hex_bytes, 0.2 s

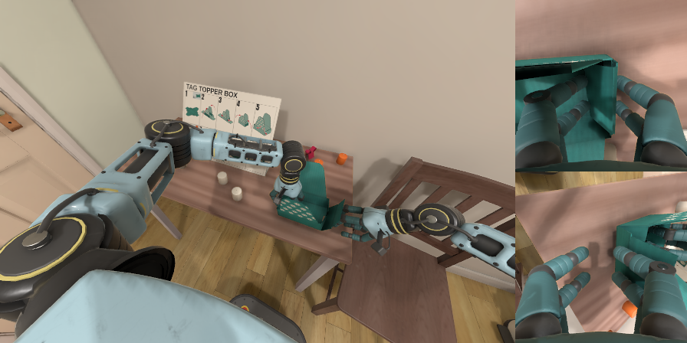R 265 512 236, -53 79 31, -68 -61 41, 28, tips 19 -22 131, 19 22 131, -19 22 131, -19 -22 131. L 101 538 333, 4 100 -2, -85 4 52, 29, tips 18 22 131, 19 -24 131, -19 -22 130, -19 23 131. Base. Head 27 48. Camera 568, 0 74 67, 100 0 0

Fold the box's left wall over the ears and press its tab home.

800800800800800800BF38008008008008008008008008008008008007FE7F480582C80B802BFD80080080080080080080080380C800800800800800800800800
